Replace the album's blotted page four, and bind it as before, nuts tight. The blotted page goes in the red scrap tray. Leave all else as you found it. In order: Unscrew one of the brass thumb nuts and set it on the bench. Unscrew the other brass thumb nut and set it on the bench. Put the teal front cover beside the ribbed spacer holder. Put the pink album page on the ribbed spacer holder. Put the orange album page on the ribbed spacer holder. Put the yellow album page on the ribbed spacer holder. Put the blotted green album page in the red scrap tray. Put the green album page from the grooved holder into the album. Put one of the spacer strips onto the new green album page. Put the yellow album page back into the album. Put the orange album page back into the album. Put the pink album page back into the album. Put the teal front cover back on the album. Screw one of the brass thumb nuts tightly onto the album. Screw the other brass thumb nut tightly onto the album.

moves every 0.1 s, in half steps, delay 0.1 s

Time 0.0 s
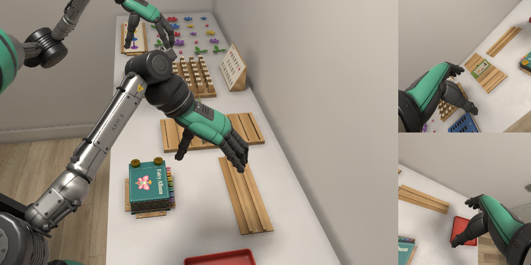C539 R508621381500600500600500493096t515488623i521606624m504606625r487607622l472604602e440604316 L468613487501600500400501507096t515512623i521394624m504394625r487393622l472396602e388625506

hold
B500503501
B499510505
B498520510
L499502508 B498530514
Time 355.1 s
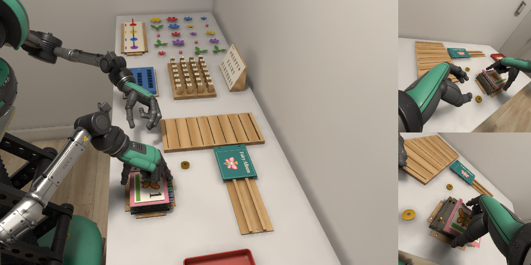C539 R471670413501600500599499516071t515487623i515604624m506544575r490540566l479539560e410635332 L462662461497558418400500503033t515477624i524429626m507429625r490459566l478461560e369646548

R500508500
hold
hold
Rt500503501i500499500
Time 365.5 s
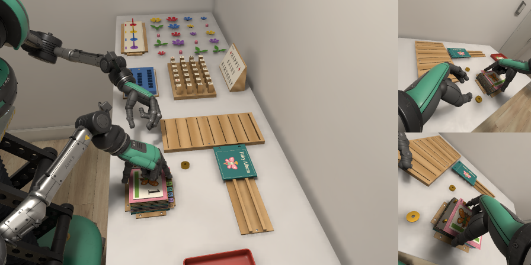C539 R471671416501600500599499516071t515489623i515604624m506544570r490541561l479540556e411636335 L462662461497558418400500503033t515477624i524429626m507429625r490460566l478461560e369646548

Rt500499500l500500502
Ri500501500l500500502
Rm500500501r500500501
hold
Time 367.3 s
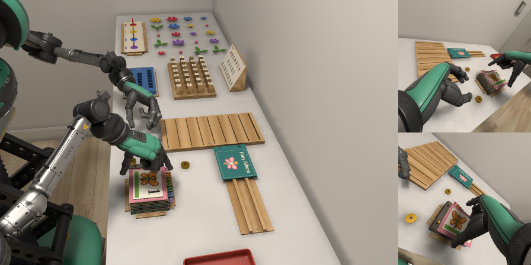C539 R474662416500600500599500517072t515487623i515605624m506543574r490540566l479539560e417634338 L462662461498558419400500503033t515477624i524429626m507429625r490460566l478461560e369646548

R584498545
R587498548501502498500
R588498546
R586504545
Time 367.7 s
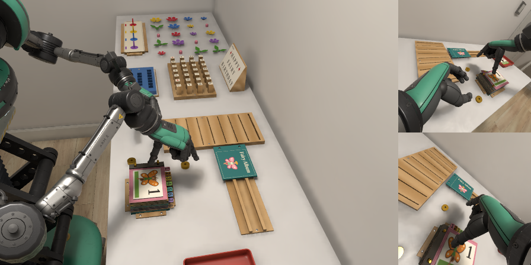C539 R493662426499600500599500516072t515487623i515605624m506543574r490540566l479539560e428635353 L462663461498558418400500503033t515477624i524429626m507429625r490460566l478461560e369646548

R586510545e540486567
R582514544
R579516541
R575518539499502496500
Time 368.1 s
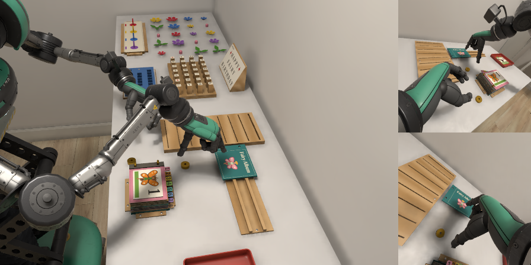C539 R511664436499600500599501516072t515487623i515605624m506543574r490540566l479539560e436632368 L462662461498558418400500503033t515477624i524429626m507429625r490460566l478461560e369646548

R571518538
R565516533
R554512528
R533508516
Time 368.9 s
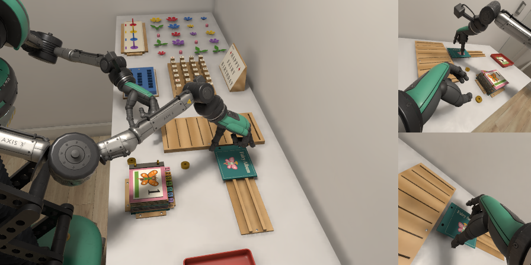C539 R528668445501600500599499515072t515487623i515605624m506543574r490540566l479539560e440627384 L462662461497558418400500503033t515477624i524429626m507429625r490460566l478461560e369646548

R503536497500498500500
R503538499
R501530498
R500522500
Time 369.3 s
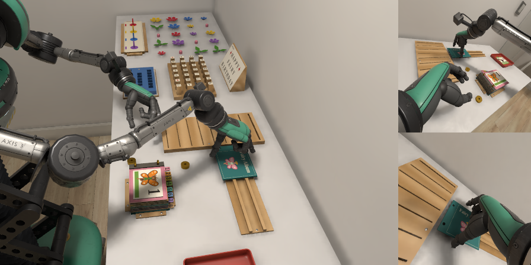C539 R529675444501600500599499516072t515487623i515605624m506543574r490540566l479539560e439629385 L462663461497558418400500503033t515477624i524429626m507429625r490460566l478461560e369646548

R500516500
R499508502
hold
hold
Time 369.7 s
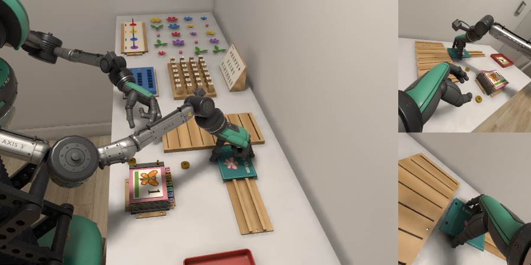C539 R529678444501600500599499516072t515487623i515605624m506543574r490540566l479539560e439630386 L462662461497558418400500503033t515477624i524429626m507429625r490460566l478461560e369646548

Rt500503501i500499500
hold
R501498498t500504501i500498501
Rt500508502i500494502r500500499
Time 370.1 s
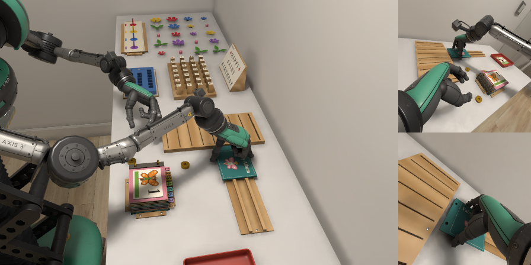C539 R529678444501600500599499516069t515489623i515602625m506543574r490540566l479539560e439630386 L462662461497558418400500503033t515477624i524429626m507429625r490460566l478461560e369646548

R500498500t500522504i500481503m500500497r500500497l500500498
Rt501532504i501468504l501500497
Rt501533503i501468503m500500497r500500497
R498498499t501536503i501465502m500500497r500500497l501501497
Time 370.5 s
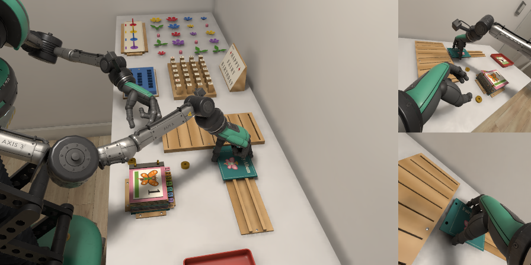C539 R529677444501600500599499516065t515492624i515600626m506543572r490540563l479539558e439630386 L462662461497558418400500503033t515477624i524429626m507429625r490460566l478461560e369646548

Rm500500497r500500497
Rt501536502m500500497r500500497l500500498
Rm500500497r500500497l500500498
Rm500500497l500500498
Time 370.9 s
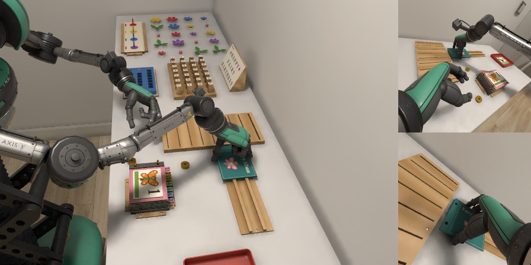C539 R529677444501600500599499516064t515492624i515599626m506544568r490540560l479540555e439630385 L462663461497558418400500503033t515477624i524429626m507429625r490459566l478461560e369646548

Rm500500497r500501497l500501498
hold
R500498500t500536502i502465502m500501497l500501498
Rr499501499
hold
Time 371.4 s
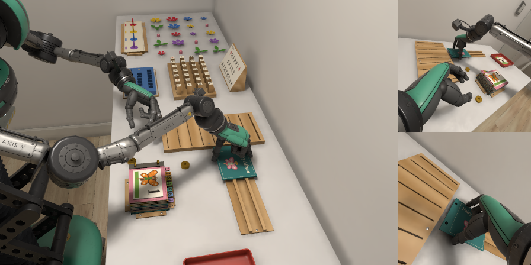C539 R529677444501600500599499516064t515493624i515599626m506544564r491541557l478541552e439630385 L462662461497558418400500503033t515477624i524429626m507429625r490460566l478461560e369646548

hold
Rr500502499l500501499
hold
R500498500
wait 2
R500494500
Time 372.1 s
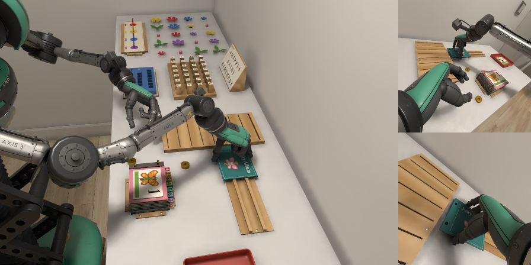C539 R529677444501600500599499516064t514493624i516599626m506545563r490543556l478542550e439630385 L462662461497558418400500503033t515477624i524429626m507429625r490460566l478461560e369646548

R500490500
R500486500t502536503
R500488500
R500492500
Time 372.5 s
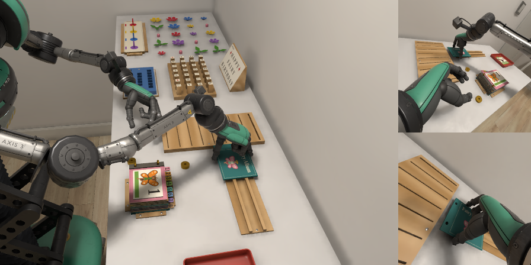C539 R529675444501600500599499516065t515492624i516599626m506545563r490543556l478542550e439629385 L462662461497558418400500503033t515477624i524429626m507429625r490460566l478461560e369646548

hold
hold
hold
R498472499t503541502i501461501
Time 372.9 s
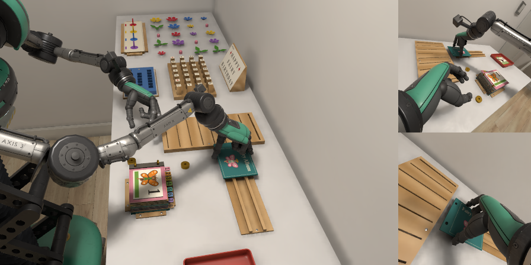C539 R529674444501600500599499516065t515492624i516599626m506545563r490543556l478542550e439629385 L462663461497558418400500503033t515477624i524429626m507429625r490459566l478461560e369646548

R496446499t503543501i501459500e510480484
R482434490e507484469
R465442479e499498455
R446462468500500500500e488512438
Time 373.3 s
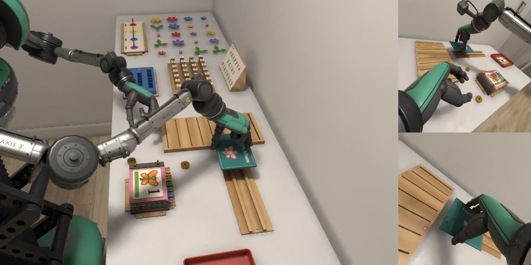C539 R525662442501600500599499516064t516493625i515599626m506545563r490543556l478542550e440627379 L462662461497558418400500503033t515477624i524429626m507429625r490460566l478461560e369646548

R432486459498500499500
R424498456
R422502456497500501500
R422502456t500543501
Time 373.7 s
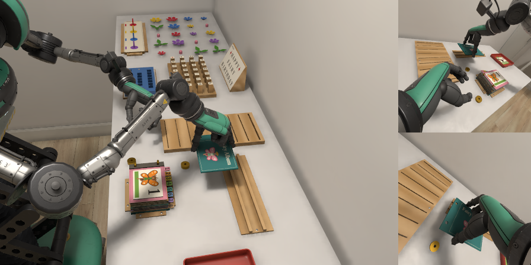C539 R510661433503600499599498516064t516493625i515599626m506545563r490543556l478542550e434632363 L462663461497558418400500503033t515477624i524429626m507429625r490460566l478461560e369646548

R424500456497500501500
R424500456
R422502456e463502438
R422504456497500501500e461498437
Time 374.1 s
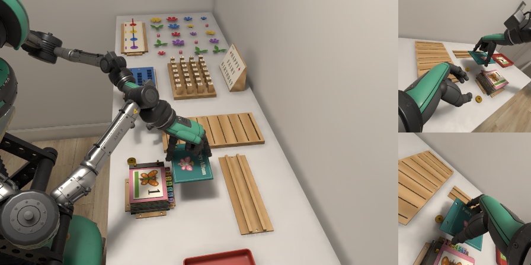C539 R495661425503600498599497516064t516493625i515599626m506545563r490543556l478542550e428635353 L462663461497558418400500503033t515477624i524429626m507429625r490460566l478461560e369646548

R424506456e459496443
R429508460497502501500e459496447
R436508465
R444510467497500501500
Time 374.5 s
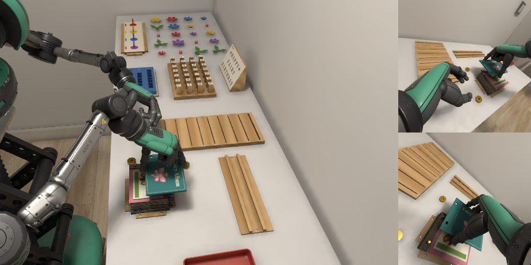C539 R478662415503600496599497515064t516493625i515599626m506545563r490543556l478542550e417634337 L462663461497558418400500503033t515477624i524429626m507429625r490460566l478461560e369646548

R452508473t499543501
R472504484
R489502494499500502500
hold
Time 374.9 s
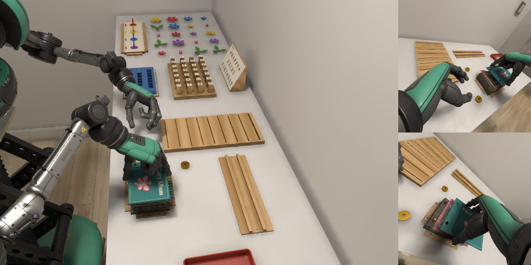C539 R472663411503600496599497515064t514493624i515599626m506545563r490543556l478542550e413632333 L462662461498558418400500503033t515477624i524429626m507429625r490460566l478461560e369646548

hold
hold
R500498500
R499500508
R497504520503498499500
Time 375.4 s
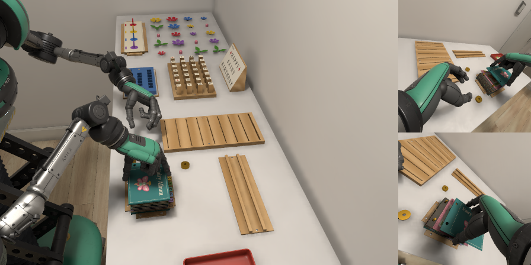C539 R472663411503600495599498515064t514493624i515599626m506545563r490543556l478542550e413632333 L462662461497558418400500503033t515477624i524429626m507429625r490460566l478461560e369646548

R496508528504498499500
R497510527504500499500
R498508518504500499500
R497504508
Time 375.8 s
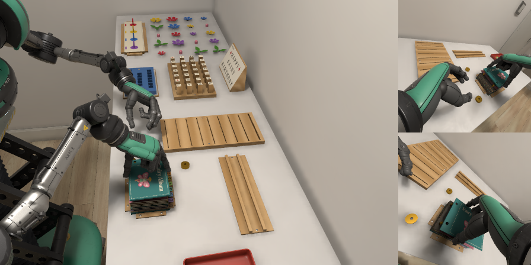C539 R471665417503600498599497516064t514493624i515599626m506545563r490543556l478542550e414635336 L462663461497558418400500503033t515477624i524429626m507429625r490460566l478461560e369646548

Rt502543501
hold
R500500500
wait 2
R500500500
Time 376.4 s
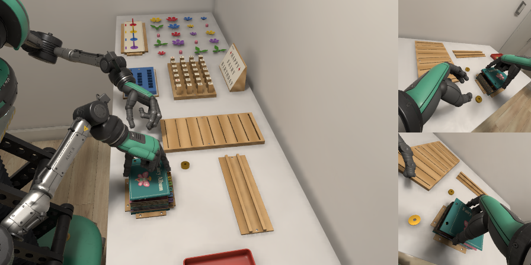C539 R471666418503600499599497516064t514493624i515599626m506545563r490543556l478542550e414636336 L462662461497558418400500503033t515477624i524429626m507429625r490460566l478461560e369646548

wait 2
R500502500
R500504500
R498504499
R497506501
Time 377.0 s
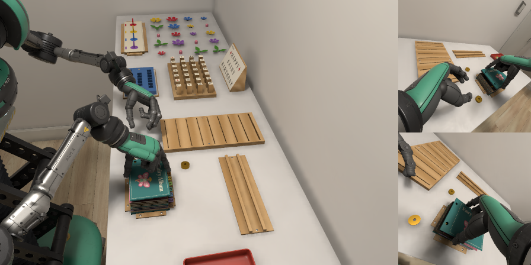C539 R471667418503600499599497516064t514493624i515599626m506545563r490543556l478542550e414636336 L462663461497558418400500503033t515477624i524429626m507429625r490460566l478461560e369646548

R500506500
R500506500
R500504500t503543501
R500504500
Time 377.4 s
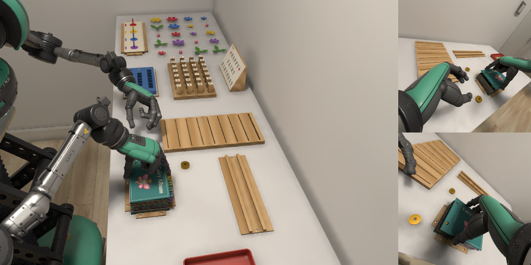C539 R471668418503600499599497516064t514493624i515599626m506545563r490543556l478542550e413636336 L462662461497558418400500503033t515477624i524429626m507429625r490460566l478461560e369646548

R500504500
hold
hold
R498502499
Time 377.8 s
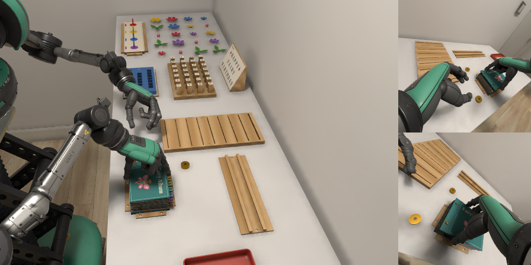C539 R471669418503600499599497516064t515493624i515599626m506545563r490543556l478542550e413636336 L462662461497558418400500503033t515477624i524429626m507429625r490460566l478461560e369646548

R498502499
R500502500
hold
R502500501
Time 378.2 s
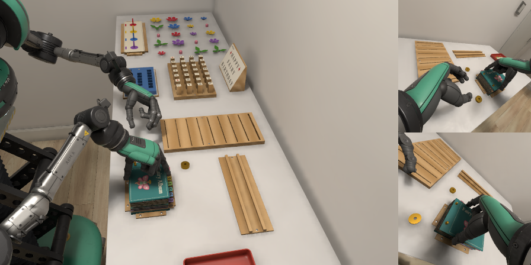C539 R471669418503600499599497516064t515493624i515599626m506545563r490543556l478542550e413636336 L462662461498558418400500503033t515477624i524429626m507429625r490460566l478461560e369646548

R502502501
R499502502
hold
R500502500
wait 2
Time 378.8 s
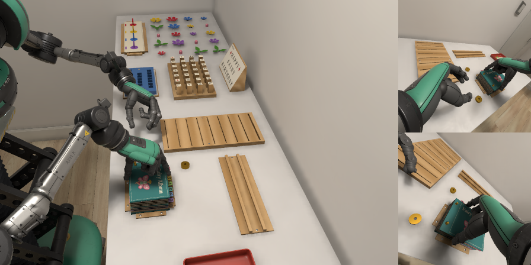C539 R471669418503600499599497516064t515493624i515599626m506545563r490543556l478542550e413637336 L462662461497558418400500503033t515477624i524429626m507429625r490460566l478461560e369646548

Rt501521503i501480503
Rt499500500i500499500
R498502499t500499500i500501500
Rt500499500i500501500
Rt500499500i500501500
R500500500t500499500i500501500
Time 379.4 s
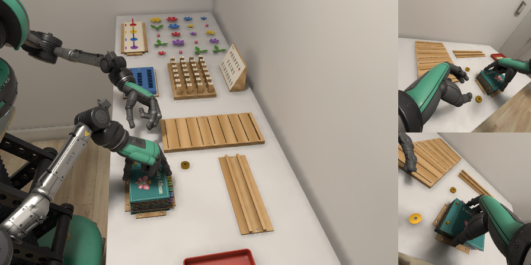C539 R471670418503600499599497516069t515489624i515602625m506545563r490543556l478542550e413637336 L462662461497558418400500503033t515477624i524429626m507429625r490460566l478461560e369646548

Rt500499500
hold
Ri500501500
Ri500502499
hold
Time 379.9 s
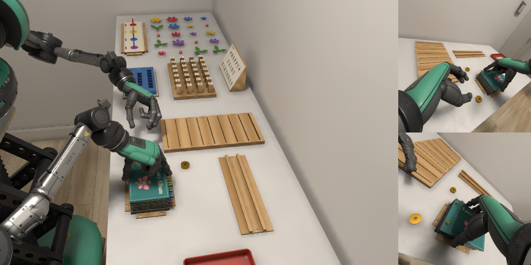C539 R471670418503600499599497516070t515488623i515603625m506545563r490543556l478542550e413637336 L462662461497558418400500503033t515477624i524429626m507429625r490460566l478461560e369646548

Ri500501500
Ri500501500m500499504r500498504l500498503
Ri500501500m500499507l500499503
Rm500499509r500498507l501498506
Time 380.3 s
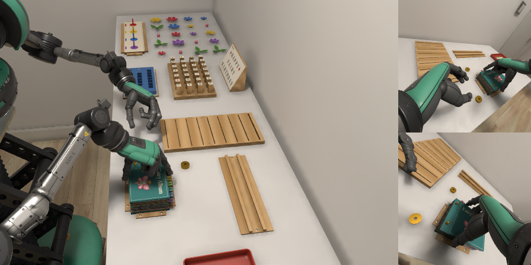C539 R471670418503600499599497516071t515488623i515605624m506543566r490541559l478541553e413637336 L462662461497558418400500503033t515477624i524429626m507429625r490460566l478461560e369646548

Ri500501500l501499503
Rm500500504l501498503
Rr500500502l501499503
Rr500500502l500500502
Rm500500501r500500502l500500502
